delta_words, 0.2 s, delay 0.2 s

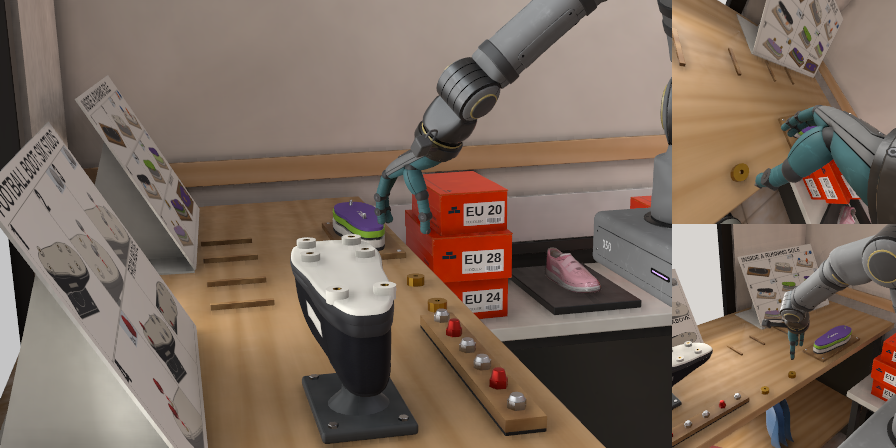R 86 310 1288, 0 100 1, -65 -1 76, 68, tips 13 -1 105, 18 79 105, 3 80 105. Base. Camera 396, -1 23 97, 100 3 0

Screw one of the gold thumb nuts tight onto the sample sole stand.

R right 19 down 18 near 13 cw 5 close 1t500500500i500500500m500500500 B500500500
